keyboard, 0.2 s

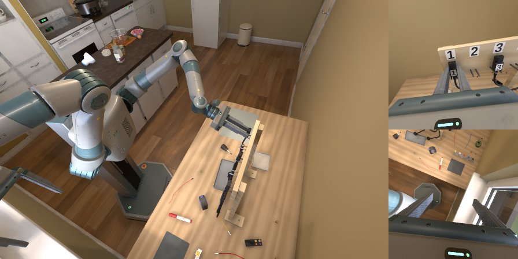R -465 502 120, 20 98 -4, -20 0 -98, 128. L 204 672 510, 84 36 -40, -43 0 -90, 23. Base. Camera 1072, -5 78 62, 100 7 0

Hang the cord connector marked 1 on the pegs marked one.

L> x22
